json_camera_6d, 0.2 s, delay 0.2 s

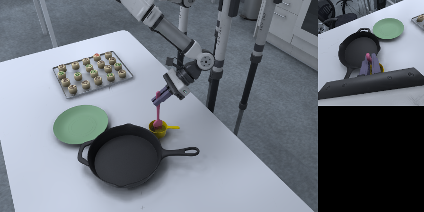R -10 -17 997, -74 63 23, -33 -64 69, 6. Base. Camera 1590, 0 -73 -68
{"arm": {"position": [-0.010, -0.017, 0.997], "rotation": [-0.580, -0.440, -0.685, -0.332, -0.640, 0.693], "gripper": 0.006}, "base": [0.000, 0.000, 0.000]}

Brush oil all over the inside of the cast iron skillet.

{"arm": {"position": [-0.029, -0.033, 0.922], "rotation": [-0.601, -0.421, -0.680, -0.335, -0.639, 0.692], "gripper": 0.000}, "base": [0.000, 0.000, 0.000]}
